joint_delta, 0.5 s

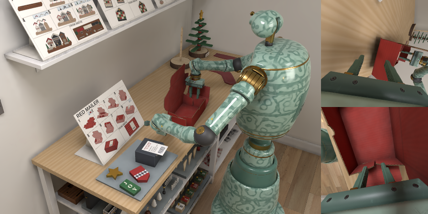R joints 52 21 -55 87 95 -120 -3, 477 -110 82, -5 9 -99, 100 8 -4, 38. L joints 28 55 -38 87 127 -69 26, 458 262 80, 17 -76 -63, 6 -63 77, 59. Torso joints 357. Base. Camera -249 1543 1143, 43 -73 -54, -86 -51 1

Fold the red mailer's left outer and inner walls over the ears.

R495498500490490507489501 L493407491469482539469500 B500500500
